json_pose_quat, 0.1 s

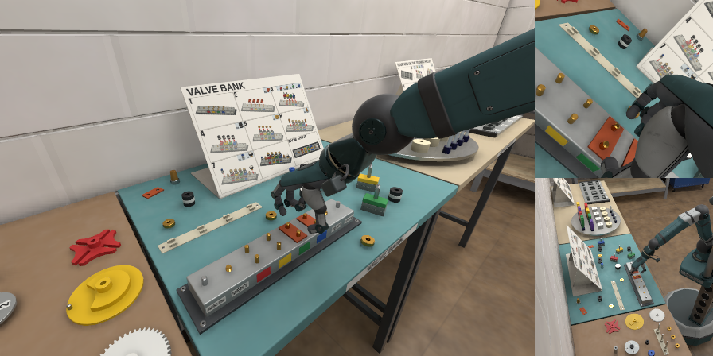R 298 511 60, -5 3 -100, 52 85 0, 37, tips 15 11 113, 15 82 113, 6 44 72. Base. Camera -78 454 360, 84 25 -47, 28 -96 -2
{"arm": {"position": [0.298, 0.511, 0.060], "rotation": [0.028, -0.269, -0.963, -0.007], "gripper": 0.037, "thumb": [0.015, 0.011, 0.113], "index": [0.015, 0.082, 0.113], "middle": [0.006, 0.044, 0.072]}, "base": [0.000, 0.000, 0.000]}

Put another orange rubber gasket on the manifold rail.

{"arm": {"position": [0.317, 0.480, 0.080], "rotation": [0.028, -0.299, -0.954, -0.008], "middle": [0.006, 0.044, 0.073]}}
